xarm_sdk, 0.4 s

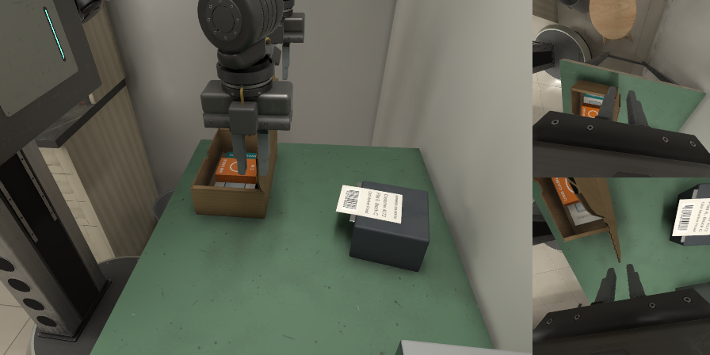R 568 -159 172, 0 0 -100, 100 3 0, 20. L 558 188 172, 0 0 -100, 100 3 0, 21. Base. Camera 663 -566 474, -15 78 -61, 99 16 -3
right.set_servo_cartesian([567.8, -159.1, 172.2, 180.0, -0.1, 91.7])
right.set_gripper_position(157)
left.set_servo_cartesian([557.8, 188.4, 172.4, -179.9, 0.1, 91.8])
left.set_gripper_position(162)
base.move(0.0, 0.0, 0.0)

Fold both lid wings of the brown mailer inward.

right.set_servo_cartesian([566.6, -119.6, 168.2, 180.0, 0.0, 92.2])
right.set_gripper_position(3)
left.set_servo_cartesian([558.7, 149.2, 168.4, -179.9, 0.1, 92.3])
left.set_gripper_position(2)
